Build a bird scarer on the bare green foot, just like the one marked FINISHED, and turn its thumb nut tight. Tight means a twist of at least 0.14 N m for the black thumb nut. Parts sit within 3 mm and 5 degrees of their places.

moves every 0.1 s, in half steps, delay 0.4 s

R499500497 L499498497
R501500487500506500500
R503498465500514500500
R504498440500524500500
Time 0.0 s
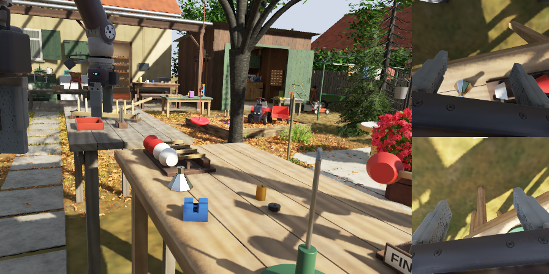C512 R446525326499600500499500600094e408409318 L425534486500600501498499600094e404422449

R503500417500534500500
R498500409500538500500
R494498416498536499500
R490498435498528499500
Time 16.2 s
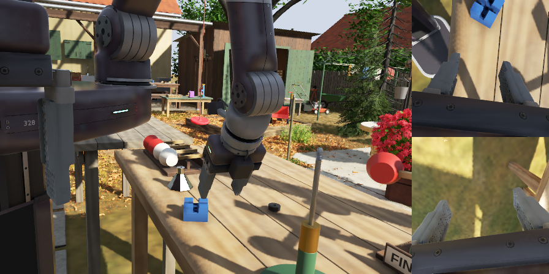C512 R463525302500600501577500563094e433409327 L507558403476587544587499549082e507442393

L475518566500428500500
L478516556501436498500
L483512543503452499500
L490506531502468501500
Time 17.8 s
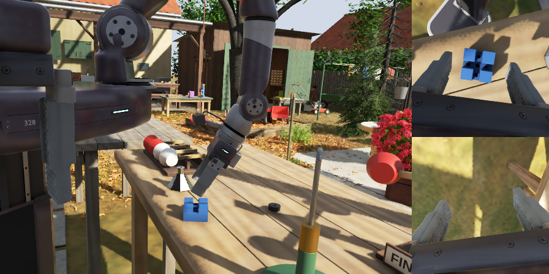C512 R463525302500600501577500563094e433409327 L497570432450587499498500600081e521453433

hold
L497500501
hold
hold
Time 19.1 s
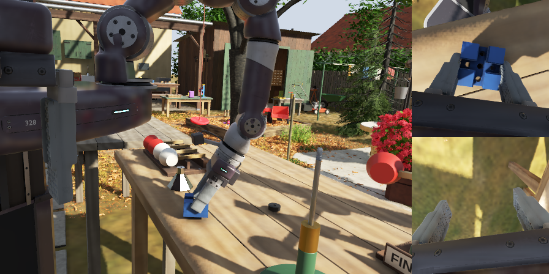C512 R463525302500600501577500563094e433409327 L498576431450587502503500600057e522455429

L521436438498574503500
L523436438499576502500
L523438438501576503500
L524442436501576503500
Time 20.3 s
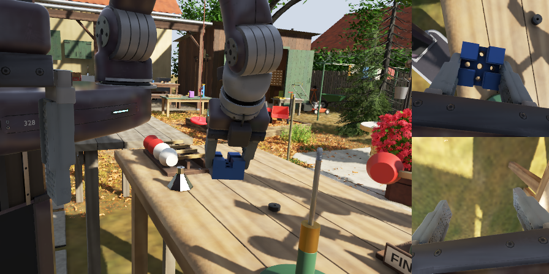C512 R463525302500600501577500563094e433409327 L512539392500585552600502496057e490429387

L537446422500574500500
L536454428502568501500
L534460434500560500500
L527470451498546499500
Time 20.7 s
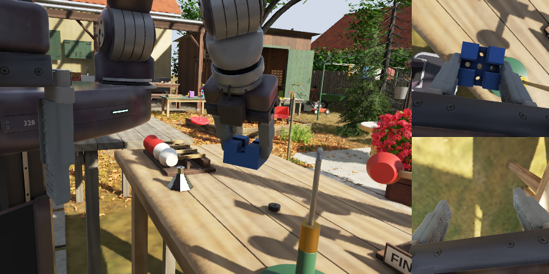C512 R463525302500600501577500563094e433409327 L521526373531585543578503438057e481424386

L519478470500530500500
L510488487500516500500
hold
hold
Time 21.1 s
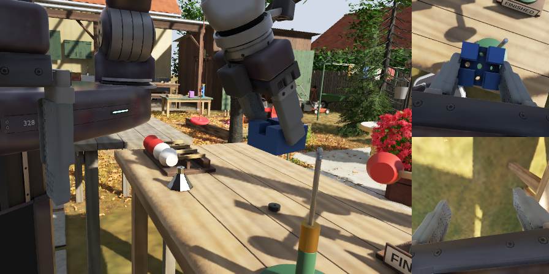C512 R463525302500600501577500563094e433409327 L527518360545585528547504412057e478421388

hold
hold
hold
hold
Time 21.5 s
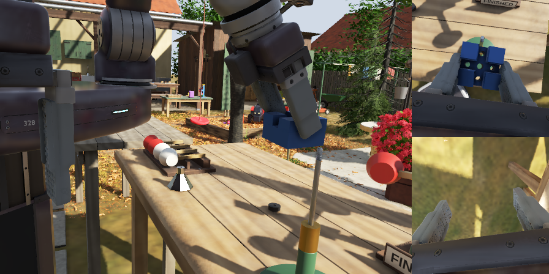C512 R463525302500600501577500563094e433409327 L529516357548585523537504407057e478420388

L498500503
hold
L498498503
hold
L501498503
L513500510
L526500515
L539500520
L545500523
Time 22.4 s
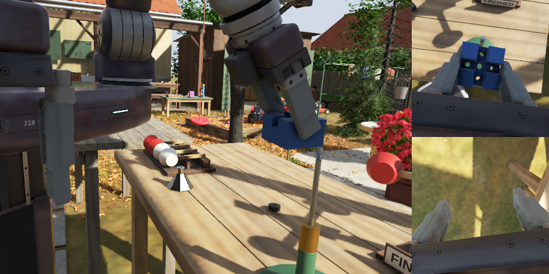C512 R463525302500600501577500563094e433409327 L529516357548585523537504407057e478420388

L538502519501500498500
L526502515
L514504508
L504504505
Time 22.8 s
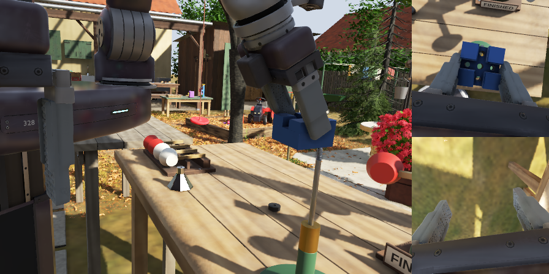C512 R463525302500600501577500563094e433409327 L536517360548585523537504407057e482421389

L501506503
L499508502
L499510502
L498510503
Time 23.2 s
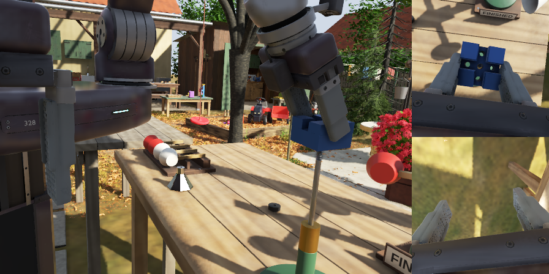C512 R463525302500600501577500563094e433409327 L541518362548584524538504407057e484422389

L498506503
hold
hold
L497504501
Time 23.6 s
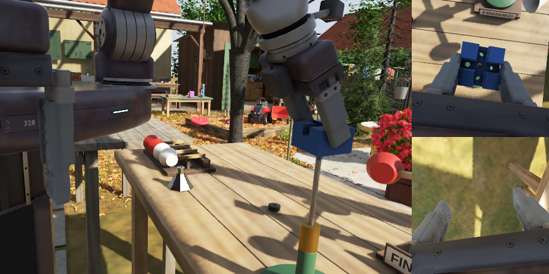C512 R463525302500600501577500563094e433409327 L541520362548584523538504407057e485423388

L497512498
L498516499
L497518501
L498520503494500503500
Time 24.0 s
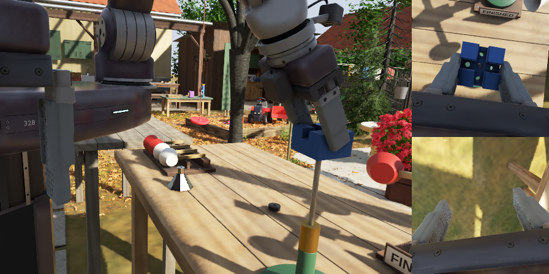C512 R463525302500600501577500563094e433409327 L541522362548584524538504407057e485423388

L500524504488500505500
L500540504
L500558504
L498576503
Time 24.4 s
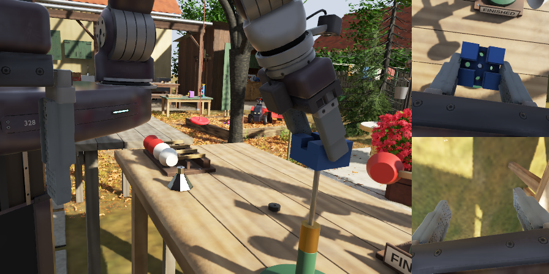C512 R463525302500600501577500563094e433409327 L541525362548585522537503407057e487425387

L499582502
L498572503
L498552503
L498524503
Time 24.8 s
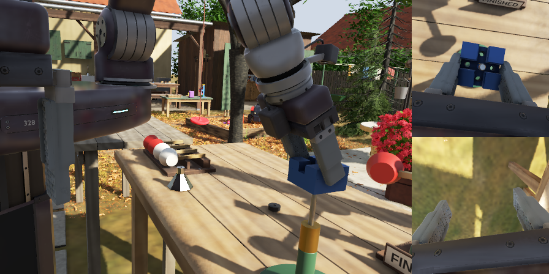C512 R462525302500600501577500563094e433409327 L541540362546586519538501407057e490432383

L498506503
hold
hold
L498500503500500500516
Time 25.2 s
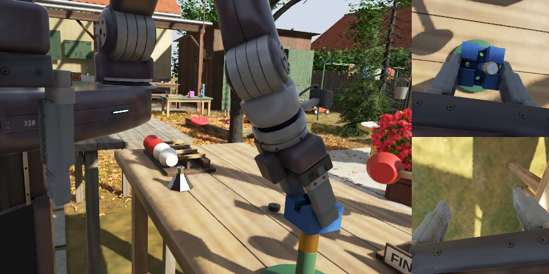C512 R462525302500600501577500563094e433409327 L541549362547586519538500407058e493440379

L498498503
hold
L496492503
L486476497
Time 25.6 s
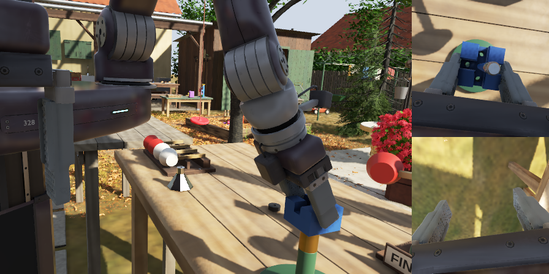C512 R463525302500600501577500563094e433409327 L541549362547586519538500407073e493440380

L475460495500498500500
L461460504500486500500
L450470516499472502500
L437480536499452502500
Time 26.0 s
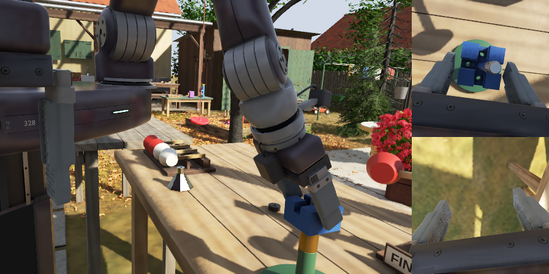C512 R463525302500600501577500563094e433409327 L540547362547586519538500407074e492438380

L427486553498434503500
L426494566498424503500
L431500574497422505500
L440504579495420504500
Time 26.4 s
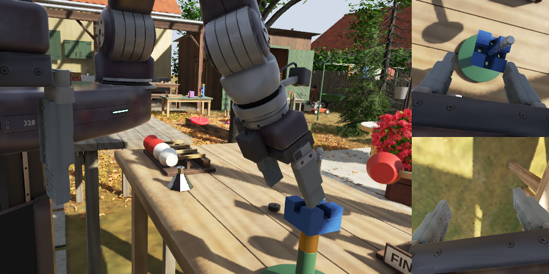C512 R462525302500600501577500563094e433409327 L530540365542587527555499417074e486432381

L451504580496418503500
L459506582496418503500
L466508582495420502500
L472508583493420501500
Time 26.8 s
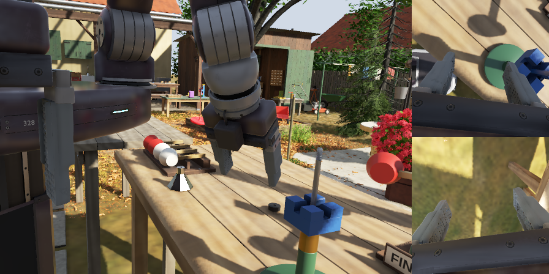C512 R463525302500600501577500563094e433409327 L516540379520589542591499459074e486429384

L477508581492418498500
L483510580494420499500
L487510577495422497500
L489510577494422494500
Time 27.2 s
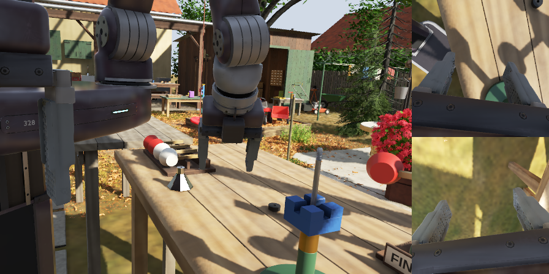C512 R463525302500600501577500563094e433409327 L509542396493591541599500517074e492427394

L492510576495422493500
L494510577497422494500
L493512574497422494500
L497512571499422490500
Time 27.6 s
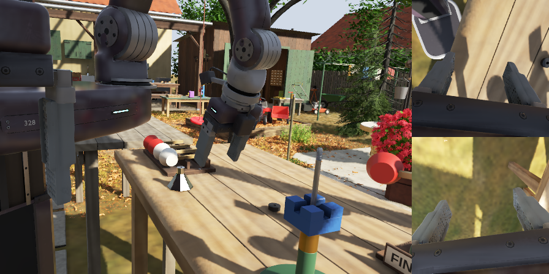C512 R463525302500600501577500563094e433409327 L506544412475593526572500569074e499426408

L495510566500428491500
L495506541501454494500
L498502515
hold
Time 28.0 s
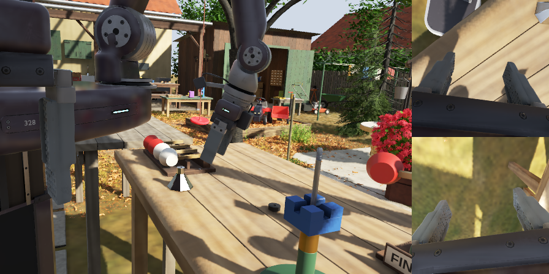C512 R463525302500600501577500563094e433409327 L506547428470595506521501598074e502426426

L500498500502502501500
hold
hold
hold
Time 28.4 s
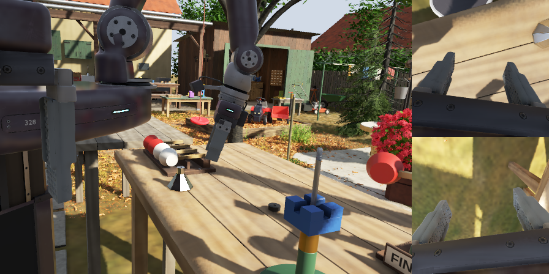C512 R463525302500600501577500563094e433409327 L505548433472596500501500600074e502426432

hold
L499498497
hold
hold
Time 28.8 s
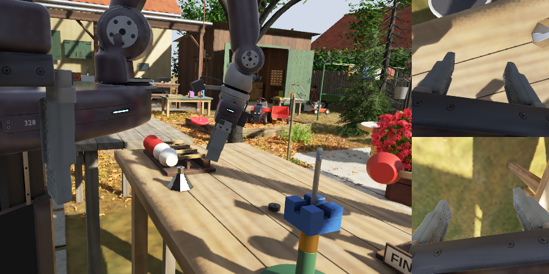C512 R463525302500600501577500563094e433409327 L505548434471596501501500600074e502427432

L498500499
hold
hold
L495504529500466496500
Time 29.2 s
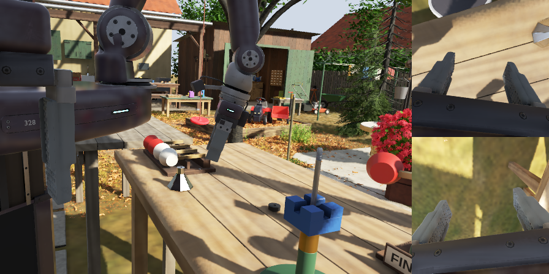C512 R463525302500600501577500563094e433409327 L506548433471596501502500600074e502427432

L495508559502434492500
L494510572502422492500
L494512572502422492500
L493512570507420492500
L491512569508420493460
L493512570507420495500
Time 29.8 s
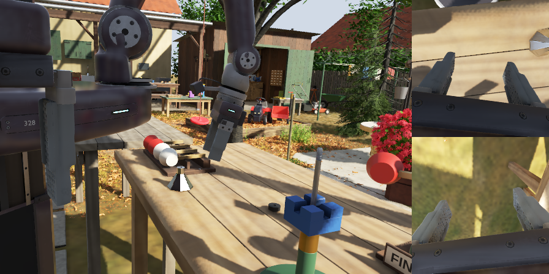C512 R463525302500600501577500563094e433409327 L505549441476597493471500596074e500427443

L492510571509422496500
L492510571508422498500
L492510571510420499500
L493510574510420499500
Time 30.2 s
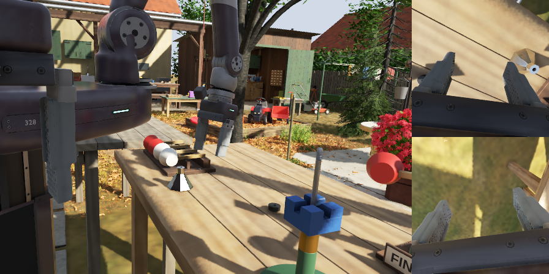C512 R463525302500600501577500563094e433409327 L504552458489598484418500558035e495429456

L493510574509420500500
L493512574508420502500
L491512573510420503500
L491510573507420504500
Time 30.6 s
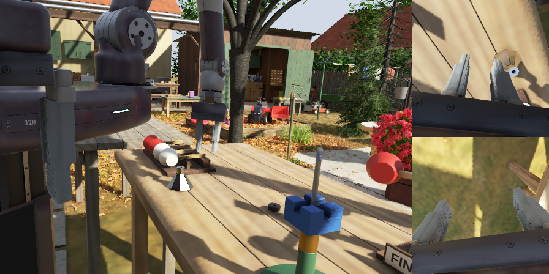C512 R463525302500600501577500563094e433409327 L503554471498599486401500510034e489431466

L491510573507420504500
L491512573506420506500
L490512570504420505500
L489512569504422505500
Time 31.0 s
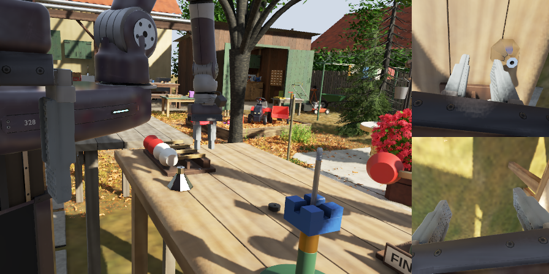C512 R463525302500600501577500563094e433409327 L501557487504600492412499453034e486434475

L487512568504422505500
L487512568503420504500
L487512568503422504500
L489510565503426504500
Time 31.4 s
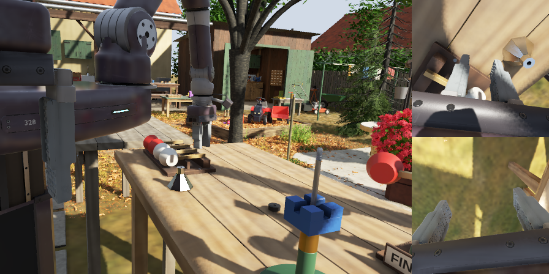C512 R463525302500600501577500563094e433409327 L500560503504600497453499412034e484439483

L491508557501434503500
L493504544502450501500
L495502529502468501500
L497498514503484499500
